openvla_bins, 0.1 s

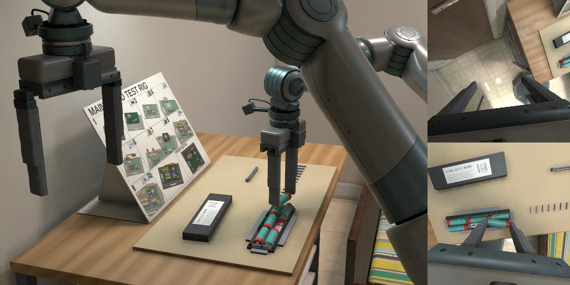R 157 118 1333, 2 95 32, 57 -27 77, 64. L -189 38 819, 2 95 31, 59 -26 76, 128. Base. Camera 599, -1 -95 -32

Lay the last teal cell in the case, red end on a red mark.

124 132 117 128 115 123 108 128 128 128 128 128 128 255 128 128 128
